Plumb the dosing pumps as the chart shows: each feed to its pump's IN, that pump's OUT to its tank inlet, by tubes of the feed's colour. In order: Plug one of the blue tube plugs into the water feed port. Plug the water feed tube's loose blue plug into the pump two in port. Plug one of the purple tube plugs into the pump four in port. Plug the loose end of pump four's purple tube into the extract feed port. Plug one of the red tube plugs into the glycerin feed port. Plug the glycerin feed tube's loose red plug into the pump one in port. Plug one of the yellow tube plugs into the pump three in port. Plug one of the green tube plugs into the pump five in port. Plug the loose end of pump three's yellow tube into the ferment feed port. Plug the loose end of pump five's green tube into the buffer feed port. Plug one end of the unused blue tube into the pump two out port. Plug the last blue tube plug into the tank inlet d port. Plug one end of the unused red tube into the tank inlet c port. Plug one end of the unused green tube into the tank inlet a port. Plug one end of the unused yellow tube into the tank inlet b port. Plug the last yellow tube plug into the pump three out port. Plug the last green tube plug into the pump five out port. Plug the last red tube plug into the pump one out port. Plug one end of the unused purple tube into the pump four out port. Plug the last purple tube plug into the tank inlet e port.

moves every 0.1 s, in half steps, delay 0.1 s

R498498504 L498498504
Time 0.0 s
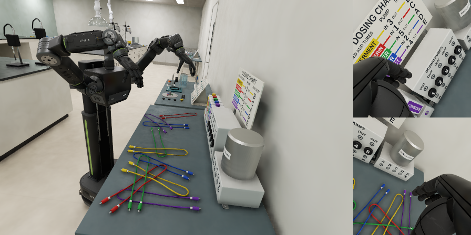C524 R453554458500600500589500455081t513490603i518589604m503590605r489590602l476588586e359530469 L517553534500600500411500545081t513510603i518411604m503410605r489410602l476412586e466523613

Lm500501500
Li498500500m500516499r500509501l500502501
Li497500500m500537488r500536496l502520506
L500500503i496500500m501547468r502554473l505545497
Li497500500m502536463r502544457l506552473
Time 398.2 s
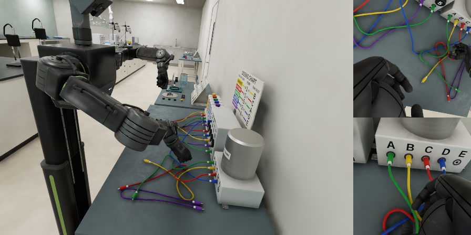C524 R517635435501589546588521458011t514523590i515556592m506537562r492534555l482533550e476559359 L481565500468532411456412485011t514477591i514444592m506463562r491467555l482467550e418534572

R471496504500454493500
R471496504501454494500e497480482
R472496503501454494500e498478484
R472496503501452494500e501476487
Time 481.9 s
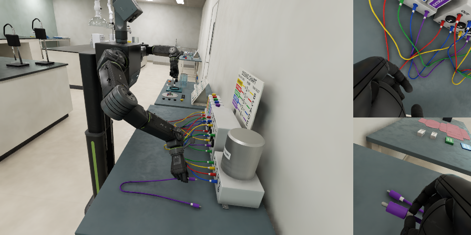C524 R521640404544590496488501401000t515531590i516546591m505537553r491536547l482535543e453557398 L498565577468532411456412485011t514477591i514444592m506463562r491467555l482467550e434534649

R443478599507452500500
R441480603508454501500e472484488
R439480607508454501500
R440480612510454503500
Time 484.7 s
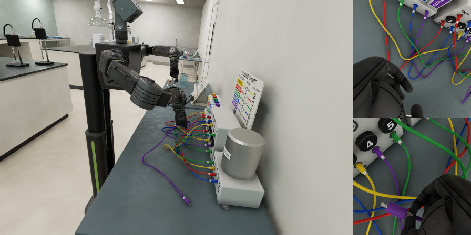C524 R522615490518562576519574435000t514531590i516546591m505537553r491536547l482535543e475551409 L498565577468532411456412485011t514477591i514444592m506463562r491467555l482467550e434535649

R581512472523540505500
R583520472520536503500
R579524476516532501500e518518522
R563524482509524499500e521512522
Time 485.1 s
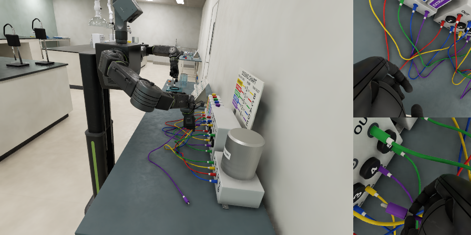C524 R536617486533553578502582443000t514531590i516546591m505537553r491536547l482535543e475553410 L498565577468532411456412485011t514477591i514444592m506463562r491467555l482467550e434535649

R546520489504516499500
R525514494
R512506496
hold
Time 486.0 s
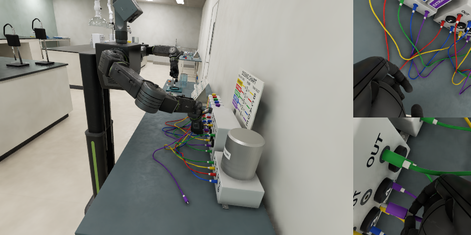C524 R547621483542550576496585447000t514531590i516546591m505537553r491536547l482535543e478555414 L498565577468532411456412485011t514477591i514444592m506463562r491467555l482467550e434535649

R522498497
R522498497
R520498498
R519498499
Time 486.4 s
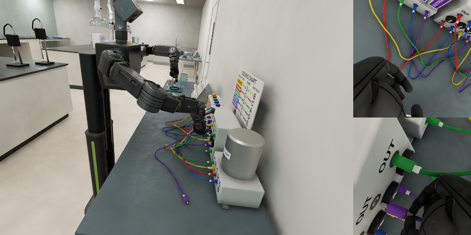C524 R551621483542550576495585447000t514531590i516546591m505537553r491536547l482535543e480555415 L498565577468532411456412485011t514477591i514444592m506463562r491467555l482467550e434535649

R519496499
R517494500
R514494500
hold
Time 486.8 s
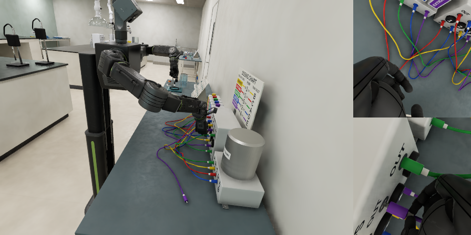C524 R553620483542550576495585447000t514531590i516546591m505537553r491536547l482535543e481556417 L497565577468532411456412485011t514477591i514444592m506463562r491467555l482467550e434535649

hold
hold
R512498499
R516498498
R522498497
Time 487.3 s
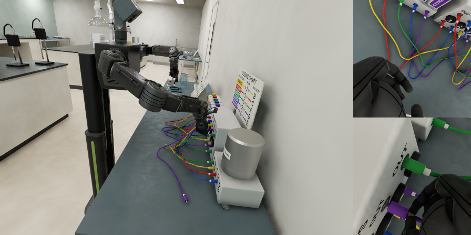C524 R553620483542550576495585447000t514531590i516546591m505537553r491536547l482535543e482556417 L497565577468532411456412485011t514477591i514444592m506463562r491467555l482467550e434535649

R525500494
R528500495
R527500496
R524500495
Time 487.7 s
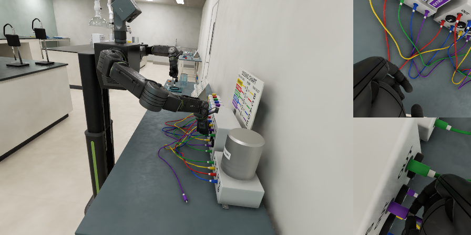C524 R555620483542550576495585447000t514531590i516546591m505537553r491536547l482535543e483556418 L497565577468532411455412485011t514477591i514444592m506463562r491467555l482467550e434535649

hold
hold
hold
R513500498
R504500499
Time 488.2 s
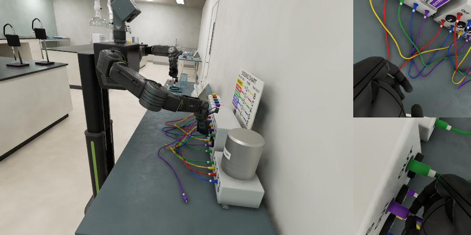C524 R555620483542550575495584447000t513532590i516546591m505537553r491536547l482535543e483556419 L496565578468532411455412485011t514477591i514444592m506463562r491467555l482467550e434535649

R500500500
R496500501r500501500
Rt502507496i501494496m500500502r500500501l500500501
Rt501498499i500502499m500500505r500499505l501499504
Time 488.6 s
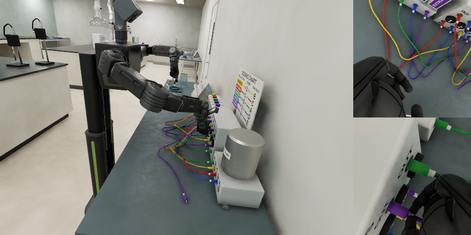C524 R555620483542550576495585447000t514531590i516546591m505537553r491536547l482535543e482556418 L498565577468532411456412485011t514477591i514444592m506463562r491467555l482467550e434535649

Rt501492502i499509501m500501506r500498507l501497505
Rt501491502i499510501m500499507l501498505
Rt500492501i499509501m500498504r500499504
Rt500497499i499506500m500499503r500500502l500501502
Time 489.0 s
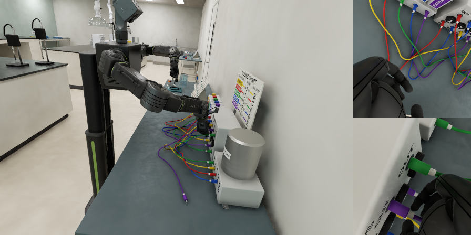C524 R555620484542550576496585447009t515524591i515555591m505537561r491534554l482532548e482556418 L498565577468532411456412485011t514477591i514444592m506463562r491467555l482467550e434535649

Rt500500499l500500501
Rl500500501
R495498496i500500501
R490496497i500499500
R473488497497496500500i500498500e495486489
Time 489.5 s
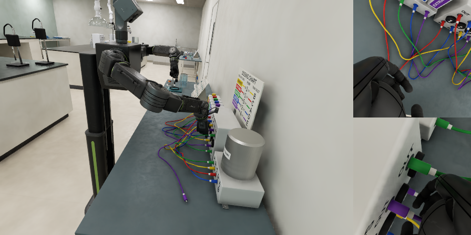C524 R555620484542550576496585447012t515523590i514559592m505536562r491534555l482532550e482556418 L498565577468532411456412485011t514477591i514444592m506463562r491467555l482467550e434535649

R451476493490492500500
R422466484483488500500i500498500
R400462470474484499500
R390466453469482498500
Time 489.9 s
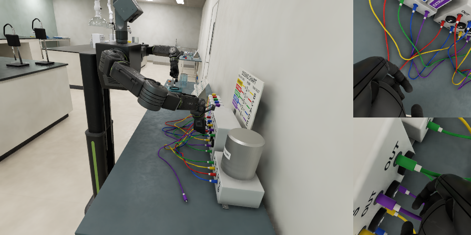C524 R548617482539553575498582443011t515523590i514557592m505537562r491534555l482532550e479553414 L498565577468532411456412485011t514477591i514444592m506463562r491467555l482467550e434535649

R390472438466480497500
R397482424465482496500e432466446
R405490411465484496500
R413500402464486494500
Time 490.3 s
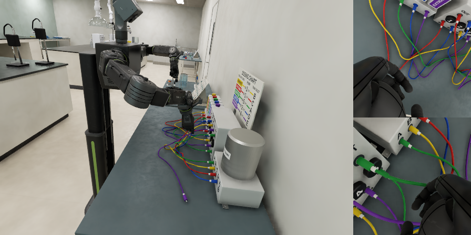C524 R530613473533566567506569428010t515523590i514556592m505537562r491534555l482532550e469547404 L498565577468532411456412485011t514477591i514444592m506463562r491467555l482467550e434535649

R423506395463488492500
R431514389463490492500
R440518385461494491500
R451524383463496489500
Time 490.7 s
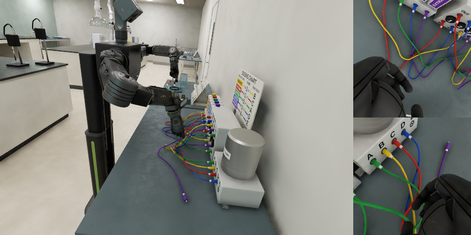C524 R516614455532578554515552416010t515523590i514556592m506537562r491534555l482532550e454544396 L498565577468532411456412485011t514477591i514444592m506463562r491467555l482467550e434534649

R462530382463498489500
R471538380464502491500
R480546382466504490500
R486554384466506490500
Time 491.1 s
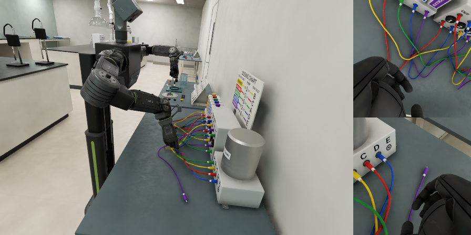C524 R510619434536586537519532407010t515523590i514556592m506537562r491534555l482532550e440544392 L498565577468532411456412485011t514477591i514444592m506463562r491467555l482467550e434534649

R494558391469508490500
R499556405473508493500
R503550422478508493500e520508503
R505538445485506496500e521510505
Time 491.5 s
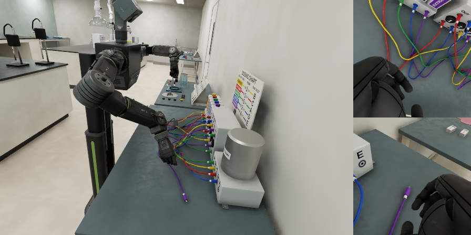C524 R509629415542589519517514402010t515523590i514556592m506537562r491534555l482532550e437545392 L498565577468532411456412484011t514477591i514444592m506463562r491467555l482467550e434534649

R505526462488506496500e520506503
R500514480
R499506491
hold
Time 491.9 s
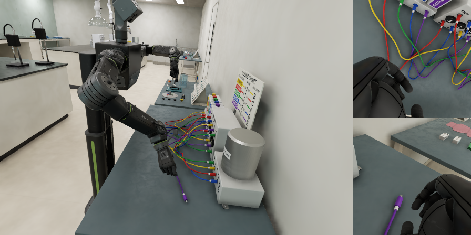C524 R510634406544589511514506401010t515523590i514556592m506537562r491534555l482532550e440546392 L498565577468532411456412484011t514477591i514444592m506463562r491467555l482467550e434534649

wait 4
R498498501
hold
hold
R498500501
Re491514501
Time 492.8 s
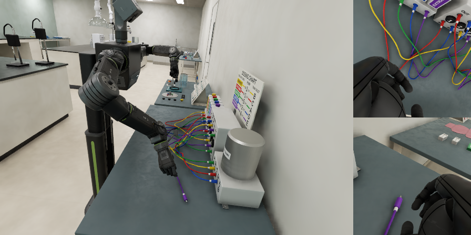C524 R510634406544589511513505401010t515523590i514556592m506537562r491534555l482532550e440547392 L498565577468532411456412485011t514477591i514444592m506463562r491467555l482467550e434534649

Re480520500
Re476524500
Re478522501
Re477524502
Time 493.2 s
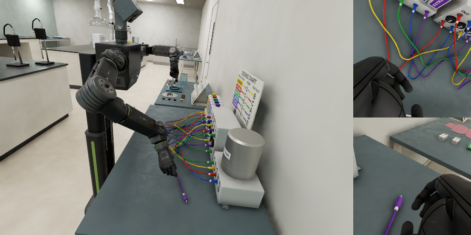C524 R510635406544589511513505401010t515523590i514556592m506537562r491534555l482532550e438549392 L498565577468532411456412485011t514477591i514444592m506463562r491467555l482467550e434534649

hold
Re478524503
R500498500e478524503
Re473528504
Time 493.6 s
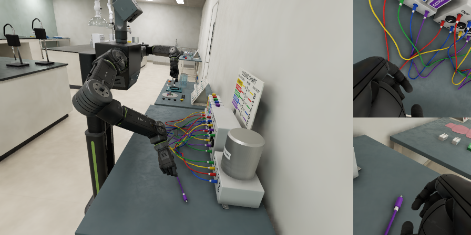C524 R510634406544589511513505401010t515523590i514556592m506537562r491534555l482532550e435553393 L498565577468532411456412485011t514477591i514444592m506463562r491467555l482467550e434534649

Re472530505
Re470536509
Re467542512
Re463550517
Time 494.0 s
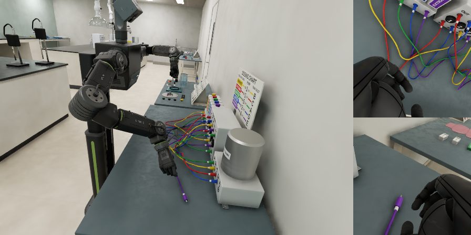C524 R510634407544589511514505401010t515523590i514556592m506537562r491534555l482532550e430558394 L498565577468532411456412485011t514477591i514444592m506463562r491467555l482467550e434534649

R498498501e455560522
Re450572533
Re445586547
Re442598561
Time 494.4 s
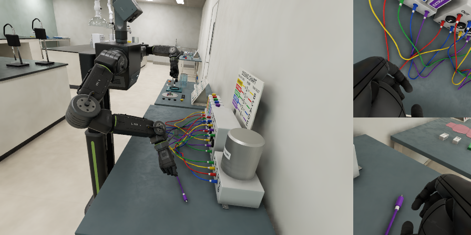C524 R510634407544589511514505401010t515523590i514556592m505537562r491534555l482532550e423567397 L498565577468532411456412485011t514477591i514444592m506463562r491467555l482467550e434534649

Re446606575
R498500497e453608590
Re470584578
hold
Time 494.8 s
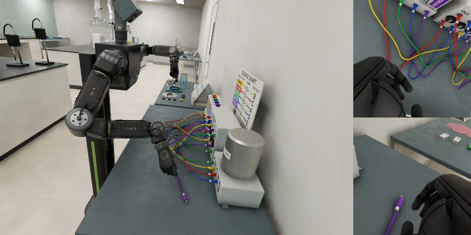C524 R510634406544589511514505401010t515523590i514556592m506537562r491534555l482532550e414584409 L498565577468532411456412485011t514477591i514444592m506463562r491467555l482467550e434535649

R497500500
hold
hold
R499500498
R503508498500506500500
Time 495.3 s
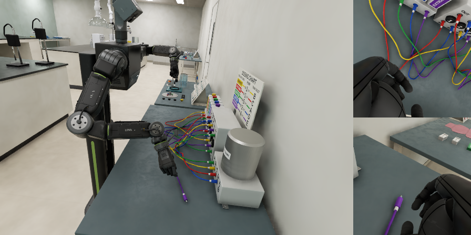C524 R510634406544589510513505401010t515523590i514556592m506537562r491534555l482532550e412590415 L498565577468532411456412485011t514477591i514444592m506463562r491467555l482467550e434534649

R508516497500514500500
R509520496500524500500
R512516496499534498500e534550552
R515512497496542498500e541592626
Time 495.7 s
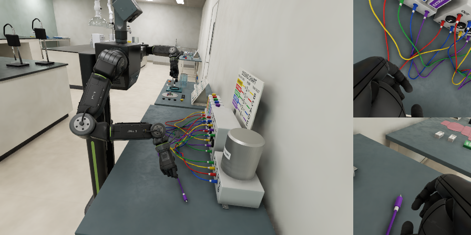C524 R511637406545589507506505400010t515523590i514556592m506537562r491534555l482532550e414593417 L498565577468532411456412484011t514477591i514444592m506463562r491467555l482467550e434534649

R512512499497544500500e556610686
R506514501498546501500e571594703
R501516502498546501500e580560678
R501516502497546502500e583532644
